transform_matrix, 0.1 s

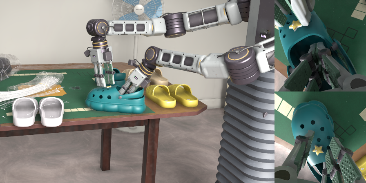R 658 -366 116, -16 9 -98, -91 -40 11, 36. L 587 -322 66, 42 -42 -80, -71 -70 0, 0. Camera 1184 1324 585, -36 -89 -28, -93 36 6
right matrix: 0.380 -0.912 -0.157 0.658 -0.913 -0.396 0.094 -0.366 -0.148 0.108 -0.983 0.116; gripper: 0.036
left matrix: 0.564 -0.709 0.423 0.587 -0.568 -0.705 -0.425 -0.322 0.599 -0.001 -0.801 0.066; gripper: 0.000

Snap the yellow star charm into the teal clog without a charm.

right matrix: 0.227 -0.958 -0.174 0.656 -0.963 -0.247 0.106 -0.368 -0.144 0.143 -0.979 0.114
left matrix: 0.569 -0.709 0.418 0.588 -0.572 -0.706 -0.418 -0.319 0.591 -0.001 -0.807 0.050
